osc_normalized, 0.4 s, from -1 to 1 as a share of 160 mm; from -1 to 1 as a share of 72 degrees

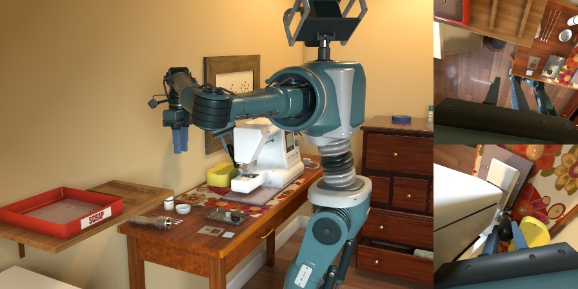R 517 -300 948, -29 -15 -94, 73 60 -32, 25. L 358 328 1095, 1 0 -100, 1 -100 0, 24. Base. Camera -365 1397 1382, 48 -85 -21, -87 -49 -2

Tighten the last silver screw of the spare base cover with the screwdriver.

[0.006, -0.001, -0.003, -0.189, -0.099, -0.627, 1.00, 0.000, 0.000, 0.000, 0.000, 0.000, 0.000, 0.55, 0.000, 0.000, 0.000]
